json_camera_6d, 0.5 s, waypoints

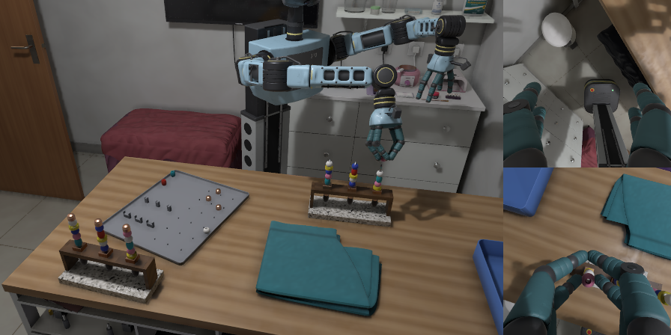R 384 -34 1176, 5 100 2, -100 5 -8, 0, tips 19 -6 130, 19 7 131, -19 17 131, -19 -14 131. L 626 -256 1415, 0 85 52, -78 33 -53, 112, tips 19 66 131, 19 -66 131, -19 -66 131, -19 66 131. Base. Camera 1657, 0 -85 -52
{"right": {"position": [0.384, -0.034, 1.176], "rotation": [0.082, 0.020, -0.996, -0.995, 0.050, -0.081], "gripper": 0.000, "thumb": [0.019, -0.006, 0.130], "index": [0.019, 0.007, 0.131], "middle": [-0.019, 0.017, 0.131], "ring": [-0.019, -0.014, 0.131]}, "left": {"position": [0.626, -0.256, 1.415], "rotation": [0.623, 0.405, -0.670, -0.782, 0.327, -0.530], "gripper": 0.112, "thumb": [0.019, 0.066, 0.131], "index": [0.019, -0.066, 0.131], "middle": [-0.019, -0.066, 0.131], "ring": [-0.019, 0.066, 0.131]}, "base": [0.000, 0.000, 0.000]}

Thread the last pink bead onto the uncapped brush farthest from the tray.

{"right": {"position": [0.383, -0.018, 1.184], "rotation": [0.083, 0.020, -0.996, -0.995, 0.050, -0.081], "gripper": 0.000, "thumb": [0.019, -0.004, 0.130], "index": [0.019, 0.004, 0.129], "middle": [-0.019, 0.013, 0.130], "ring": [-0.019, -0.010, 0.130]}, "left": {"position": [0.626, -0.256, 1.415], "rotation": [0.623, 0.404, -0.670, -0.782, 0.327, -0.530], "gripper": 0.112, "thumb": [0.019, 0.066, 0.131], "index": [0.019, -0.066, 0.131], "middle": [-0.019, -0.066, 0.131], "ring": [-0.019, 0.066, 0.131]}, "base": [0.000, 0.000, 0.000]}
